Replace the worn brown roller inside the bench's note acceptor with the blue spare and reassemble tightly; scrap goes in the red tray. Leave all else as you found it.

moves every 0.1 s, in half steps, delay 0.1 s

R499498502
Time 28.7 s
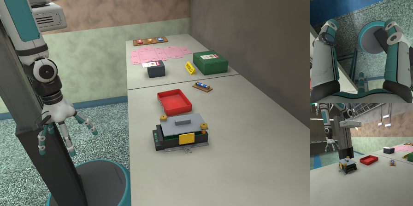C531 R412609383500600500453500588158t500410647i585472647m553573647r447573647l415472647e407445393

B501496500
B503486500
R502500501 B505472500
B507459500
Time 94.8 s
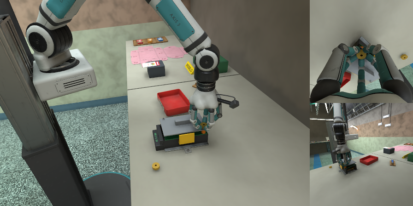C531 R532615396500600500400500503021t500482646i518495647m511516646r489515645l482494646e465477414

R497496501500406500500i489502494
R497496501500396500500i487502493m493490494r506492495l511504494
R497496501501394498500t500510495i485503492m492489493r508490494l513505493
R497496501501394498500t500511494m492488492r508490493
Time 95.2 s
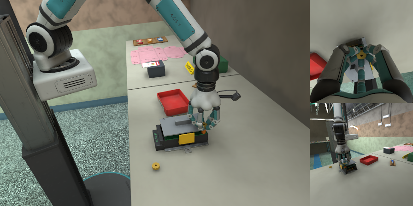C531 R532615396500600500415500448021t500482646i518495646m511516646r489515646l482494646e465477414

R497496501500394500500
R497496501500394500500
R497496501500394500500i484502492
R497496501500396500500
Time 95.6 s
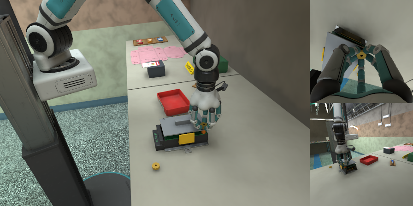C531 R532615396500600500478500403021t500483646i518495646m511515646r489515646l482494646e465477414

R497496501500394500500
R497496501500394500500
R497496501500394500500
R497496501500394500500
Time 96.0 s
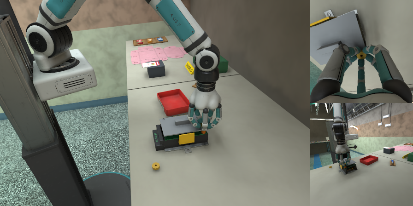C531 R532615396500600500554500416021t500482646i518495646m511515646r489515646l482494646e465477414

R497496501500394500500
R497496501501394498500
R499496502501394498500
R499496502498394499500r509490494l513506493
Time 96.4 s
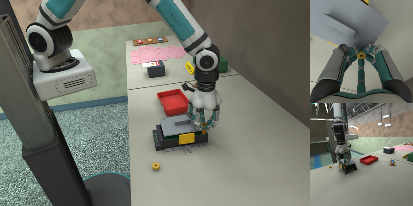C531 R532615396500600500598500479021t500482646i517495646m511515646r489515646l482494646e465477414

R499496502498394499500
R497496501500396500500
R497496501500396500500
R497496501500394500500
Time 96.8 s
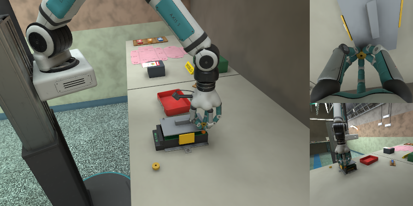C531 R532614396500600500584500555021t500482646i517495646m511515646r489515646l482494646e465477414

R497496501500394500500
R497496501500394500500
R496496503500394500500
R496496503500394500500
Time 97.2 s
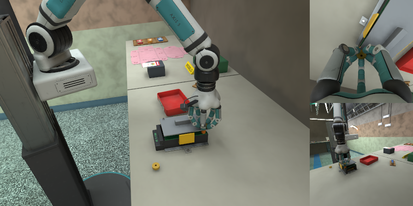C531 R532614396500600500519500598021t500482646i517495646m511515646r489515646l482494646e465477414

R496496503500394500500
R497496501500394500500i484501491m492489493l514506492
R497496501500394500500
R497496501500402500500
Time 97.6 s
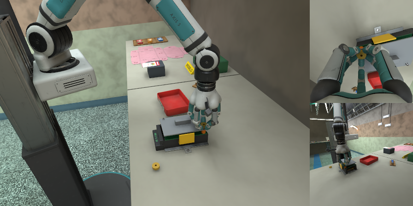C531 R532614396500600500443500582021t500482646i517495647m511515646r489515646l482494646e465477414

R497496501501438498500
hold
Rt500509495i486501493m492490494r506492495l511504494
Rt500508496i488500494m494492495r505494496l509503495
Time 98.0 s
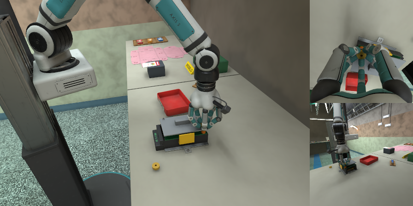C531 R532614396500600500412500548021t500482646i517494646m511515646r490515646l482495646e465477414

hold
hold
R496496503
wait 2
Rt500507497i490501495m494493496r504495497l508503496
R496496503500504500500t500502499i497500499m498498499r501498499l503501499
R496496503500510500500t500499500i501500500m500501500r500501500l499500500
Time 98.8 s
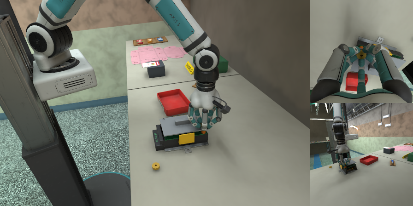C531 R532614396500600500412500548021t500482647i518494647m512515646r490515646l482494646e465477414

R497496501500522500500m500501500
R497496501500554500500m500501500r499501500l499500500
R497496501500586500500t500500499i500500499m500501500r499501500l499500500
R496498500500600500500t500498500i503499500m502502500r497502500l497499500
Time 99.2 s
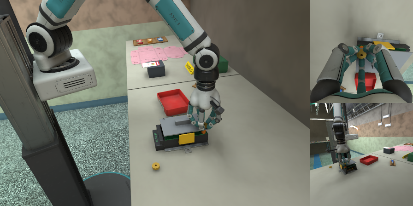C531 R532614396500600500438500578025t500479647i520493647m512517647r489517646l481494646e465477414

R496498500500604500500t500495499i505499499m503504500r496504500l495498500
R497498501500604500500t500494500m502503500
R499498502500604500500t500497500
R499498502500604500500
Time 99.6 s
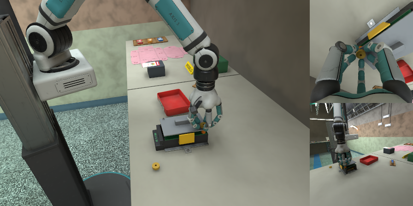C531 R532614396500600500511500599035t500474647i524492646m515520647r485520646l476492646e465477414

R498498499500604500500
R498498499500604500500
R497498501500604500500
R497498501500604500500
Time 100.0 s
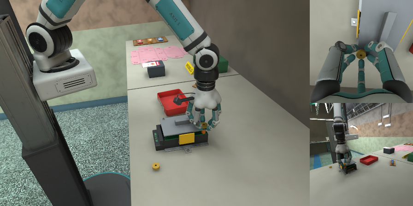C531 R532614396500600500571500570035t500475647i525492646m515520647r485521646l476492646e465477414

R497498501500604500500
R498498499501604498500
R498498499501604498500
R497498501500604500500
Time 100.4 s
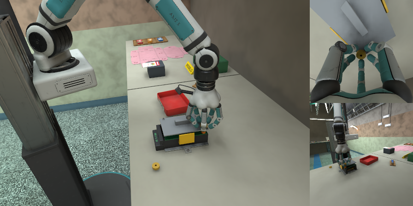C531 R532614396500600500600500499035t500475647i525492646m515520647r485521646l476492646e465477414

R497498501500604500500
R497498501500604500500
R497498501500604500500
R497498501501604498500
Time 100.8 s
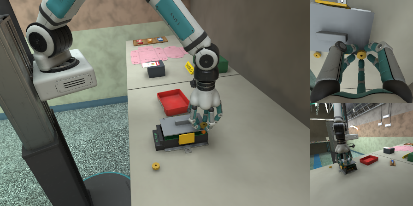C531 R532614396500600500570500429035t500475647i525492646m515520647r485521646l476492646e465477414

R498498499501604498500
R498496499500604500500
R497498501500604500500
R497498501500604500500
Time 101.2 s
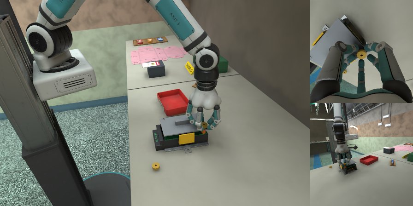C531 R532614396500600500500500400035t500475647i525492646m515520647r485521646l476492646e465477414

R497498501500604500500
R498498499500604500500
R497498501501604498500
R497498501501604498500
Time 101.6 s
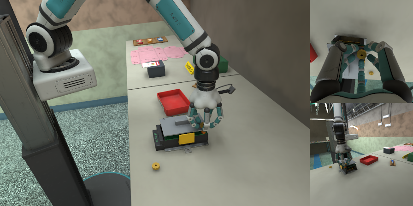C531 R532614396500600500429500429035t500475647i525492646m515520647r485521646l476492646e465477414

R497498501500604500500
R498498499500602500500
R498498499500576500500
R497496501500536500500
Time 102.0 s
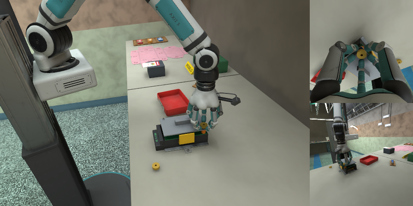C531 R532614396500600500400500497035t500475647i525492646m515520647r485521646l476492646e465477414

hold
R497498501
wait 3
R498500499
hold
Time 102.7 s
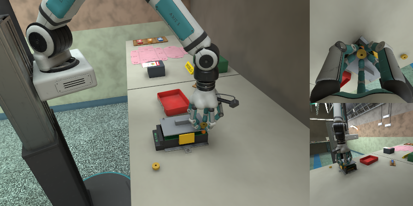C531 R532614396500600500400500505035t500475647i525492646m515520647r485521646l476492646e465477414

hold
Rt500501500
Rt500504500i497501500m498497500r502497500l503501500
Rt500505500i494502500m497496500r504494500l506502500
Rt500505500i491503500m497496500r506492500l509503500
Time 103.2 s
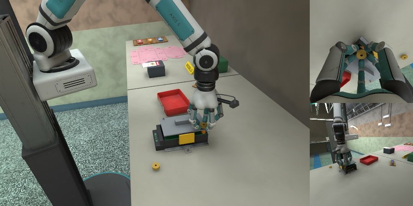C531 R532614396500600500400500505032t500477647i524492646m514519647r486520646l477492646e465477414

Rt500505500i496501500m497496500r503496500l505502500
Ri496501500m497496500l505502500
R497498501t500503498i496501498m498497498r503496497l503501498
Rt500507496i490503495m495492495r507491494l509503495
Rt500511494i485505491m491488491r510486491l514504491
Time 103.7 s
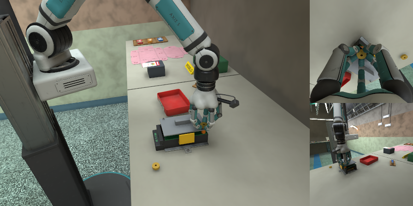C531 R532614396500600500400500505023t500480647i519494647m511516647r489516647l482494647e465477414

R497498501500472500500t500511494
R497496501500430500500
R497496501500402500500m493489493l513505493
R497496501500396500500m493488493
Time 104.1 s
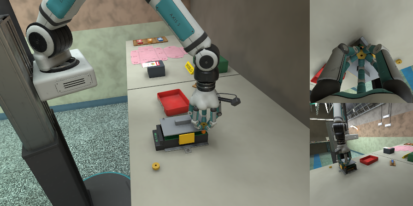C531 R532614396500600500402500481021t500481646i518495646m510515646r490515646l484494646e465477414

R497496501500394500500
R497496501500394500500
R497496501501394498500
R497496501501394498500
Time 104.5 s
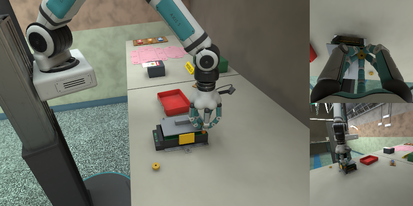C531 R532614396500600500445500417021t500481646i518495646m510515646r489515646l484494646e465477414

R497496501498394499500
R499496502498394499500i486503492m494487492l512506492
R499496502500396500500
R497496501500396500500
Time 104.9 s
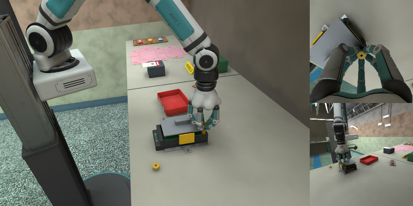C531 R532614396500600500521500402021t500481646i518495646m510515646r489515646l483494646e465477414

R497496501500394500500
R497496501500394500500
R496496503500394500500
R496496503500394500500
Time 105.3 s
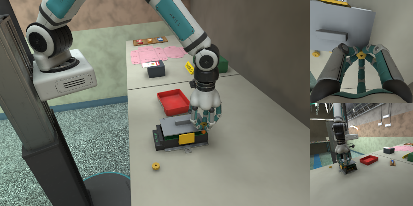C531 R532614396500600500584500446021t500481646i517494646m510515646r490515646l483495646e465477414

R496496503500394500500
R496496503500394500500
R496496503500394500500i487504493m494488493r508486492
R497496501500396500500
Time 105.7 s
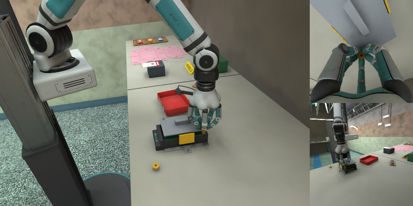C531 R532614396500600500597500522021t500481646i517494646m510515646r490515646l483495646e465477414

R497496501500396500500
R496496503500394500500
R496496503500394500500
R497496501500394500500
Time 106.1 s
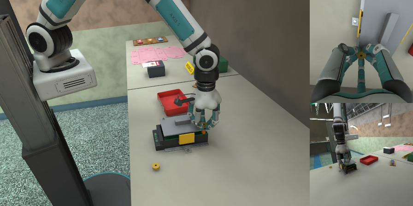C531 R532614396500600500553500585021t500481646i517494646m510515646r489515646l483495646e465477414

R497496501500394500500
R497496501498394499500
R497496501498394499500
R497496501500394500500
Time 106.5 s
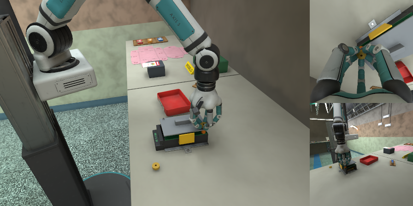C531 R532614396500600500476500597021t500481646i517494646m510515646r489515646l483494646e465477414

R497496501500394500500
R497496501500408500500
R497496501500448500500
hold
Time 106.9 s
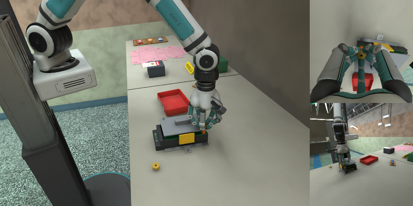C531 R532614396500600500416500554021t500481646i518494646m510515646r489515646l483494646e465477414

R497496501500498500500
hold
Ri487505493m495488494r508486491l513505493
hold
hold
R497494501
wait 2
R497494501501502498500t500507497i491503496m496492496r506491495l508503496
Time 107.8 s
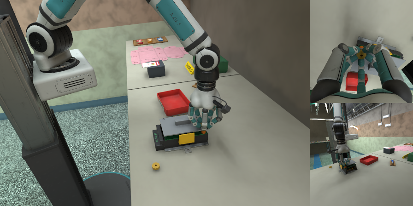C531 R532614396500600500412500548021t500481646i518494646m511515646r489514646l483494646e465477414

R497494501501506498500t500502499i498501499m499498499r501498499l502501499
R497494501498510499500t500499500i501500500m500501500r499500500l499500500
R497496501498520499500r499500500
R497496501500554500500t500499499m500501499r500500499l500500499
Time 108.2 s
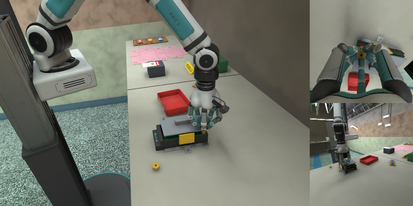C531 R532614396500600500417501556025t500479647i520493647m512516647r488516647l482494646e465476414

R497498501502586501500i501500499m501501499r499501499l499499499
R497498501500600500500t500496499i503499499m503503499r498503499l497498499
R497498501500604500500t500496500i504499499m503504500l496498500
R497498501500604500500i503499500m502503500
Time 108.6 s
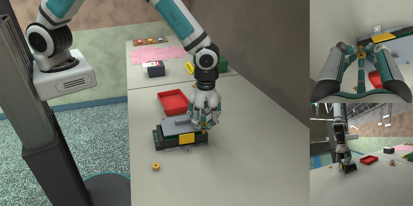C531 R532614396500600500473500596030t500476646i522493646m514518646r487518646l479493646e465476414

R497498501500604500500m501502501r498503501l497499501
R497498501500604500500i501500501
R497498501500604500500
R497498501500604500500
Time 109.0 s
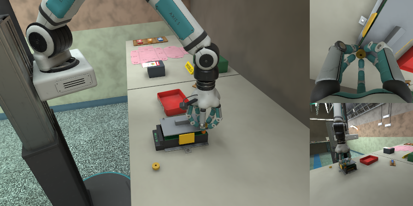C531 R532614396500600500549500587034t500475646i524492646m515520647r485520647l477492646e465476415

R498498499500604500500
R498498499500602500500
R497498501500602500500
R497498501501604498500l499500500
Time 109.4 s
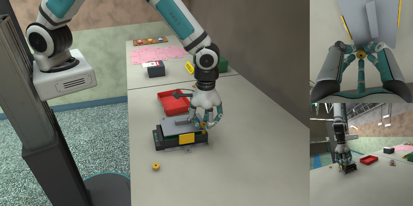C531 R532614396500600500596500529034t500475646i524492647m515520647r485520647l477492646e465477415

R497498501501604498500
R498498499500604500500
R498498499500604500500
R497498501500604500500
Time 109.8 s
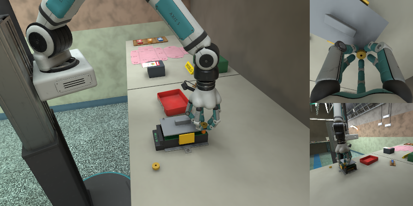C531 R532614396500600500592500461034t500475646i524492647m515520647r485520647l476492646e465477414

R497498501500604500500
R497498501500604500500
R497498501501604498500
R497498501501604498500
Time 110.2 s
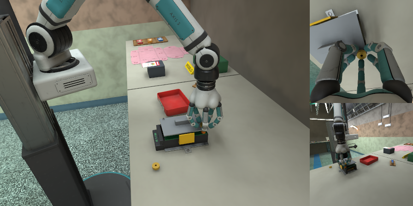C531 R532614396500600500538500408034t500475646i524492647m515520647r485520647l476492646e465477415

R498498499500604500500
R498498499500602500500
R497498501500602500500
R497496501500604500500
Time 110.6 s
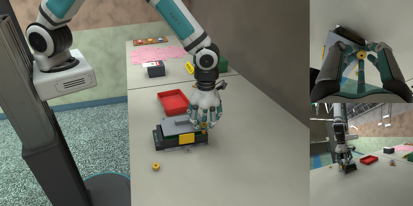C531 R532614396500600500454500411034t500475646i524492647m515520647r485520647l476492646e465477414

R497496501500604500500
R497498501500604500500
R497498501500604500500
R498498499500604500500
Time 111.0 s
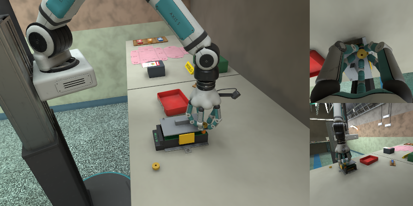C531 R532614396500600500405500470034t500475646i524492647m515520647r485520647l476492646e465477414

R498498499498576499500
R497498501498534499500
hold
hold
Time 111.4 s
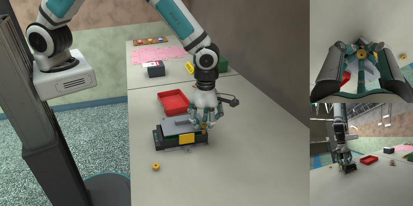C531 R532614396500600500400500504034t500475646i524492647m515520647r485520647l476492646e465477415

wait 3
R498500499
hold
hold
Rt500499500
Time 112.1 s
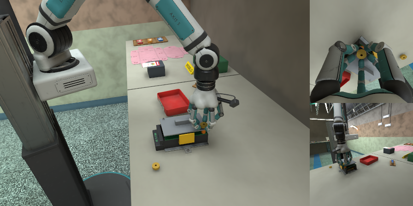C531 R532614396500600500400500504034t500475646i524492647m515520647r485520647l476492646e465477414

R497498501t500503500i496501500m498497500r503497500l503501500
Rt500506501i495502500m497496500r503496500l507502500
Rt500510501i495502500m497496500r503496500l509503500
Rt500504500i495502500m497496500r503495500l505502500
Rt500503500i499500500m497496500r503495500l505502500
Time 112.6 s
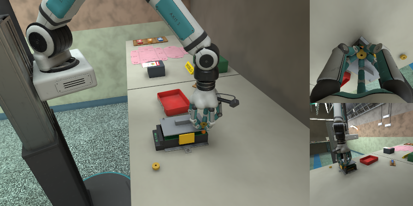C531 R532614396500600500400500504025t500481647i520493647m512517647r488517647l481494647e465477415

Rt500504498i495501498m498497498r502497498l504501498
Rt500509496i490503495m495493495r505494495l510503495
Rt500512494i484505491m491488492r508490492l515504491
R497498501500474500500t500513493i484505491m491488492r508489492l515504491
R497498501500430500500t500512494m491488492
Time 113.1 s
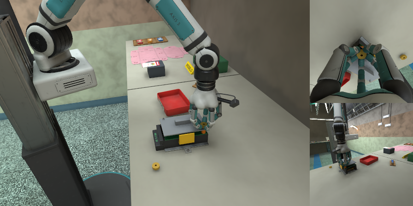C531 R532614396500600500400500502021t500482647i519494647m511515646r489514646l483495646e465477414

R497496501500402500500
R497496501500396500500i485503492r509490493
R497496501500396500500
R497496501500394500500
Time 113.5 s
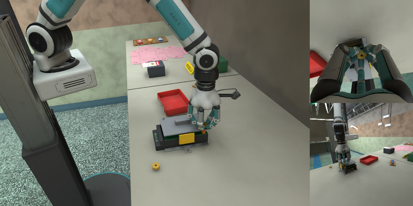C531 R532614396500600500417500444020t500483647i519495646m511515646r489514646l483495646e465477414

R497496501500394500500
R497496501500394500500
R497496501500394500500
R497496501500394500500
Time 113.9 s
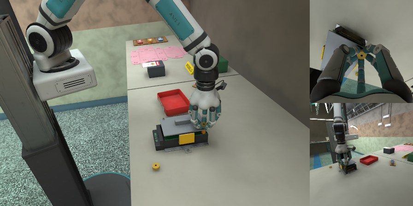C531 R532614396500600500492500400020t500483647i519495646m511516646r489514646l483495646e465477414

R497496501500394500500
R499496502500394500500t500511494i484502492m492487492r509490493l515502492
R499496502500396500500
R499496502500396500500
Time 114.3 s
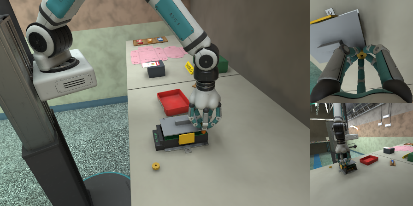C531 R532614396500600500557500418020t500483647i518495646m511516646r489514646l483495646e465477414

R499496502500394500500
R499496502500394500500
R499496502500394500500i485503492r510491493
R496496503500394500500
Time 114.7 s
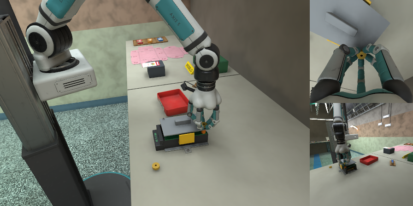C531 R532614396500600500600500493020t500483647i518494646m510515646r489514646l483495646e465477414

R496496503500394500500
R496496503500394500500
R496496503500394500500
R496496503501394498500
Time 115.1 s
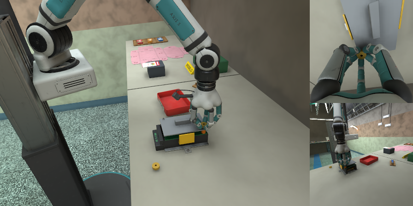C531 R532614396500600500575500566020t500483647i518494646m510515646r489514646l483495646e465477414

R496496503501394498500
R496496503500394500500
R496496503498394499500
R496496503500394500500
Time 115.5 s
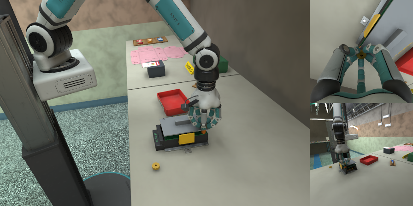C531 R532614396500600500515500599020t500482647i518494646m511515646r489514646l483495646e465477414

R496496503500396500500
R496496503500396500500
R496496503500394500500i485502492m493488492r510492494l516502491
R496496503500406500500
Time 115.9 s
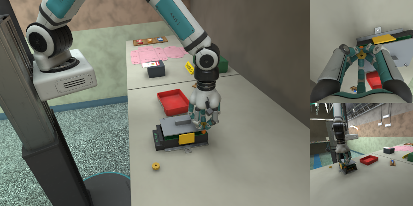C531 R532614396500600500441500580020t500482647i518494646m511515646r489514646l483495646e465477414

R496496503500446500500
hold
hold
R496496500500502500500t500511494i486503492m492489493r508493494l514502492
